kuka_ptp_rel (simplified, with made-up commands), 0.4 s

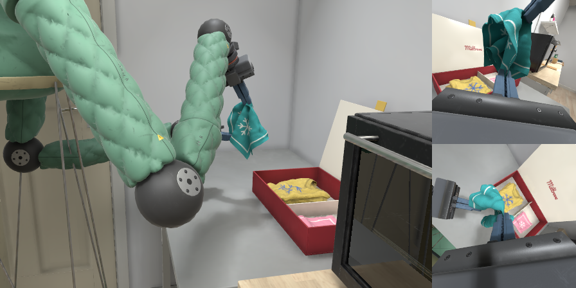R joints 26 26 -43 132 20 -101 -10, 621 -50 339, 52 16 -84, 79 -45 41, 2. L joints -13 -4 -4 113 84 -51 -82, 610 12 214, 59 -80 8, -81 -59 -1, 2. Torso joints 938. Base. Camera 199 -1071 506, 30 92 -26, 95 -31 1

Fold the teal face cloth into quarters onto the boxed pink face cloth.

R: PTP_REL {A1 -0.75, A2 0.65, A3 0.75, A4 0.19, A5 1.97, A6 1.47, A7 -0.87}
R: GRIP(3.2)
L: PTP_REL {A1 0.53, A2 3.69, A3 -0.54, A4 4.58, A5 -9.33, A6 -2.58, A7 10.25}
L: GRIP(3.0)
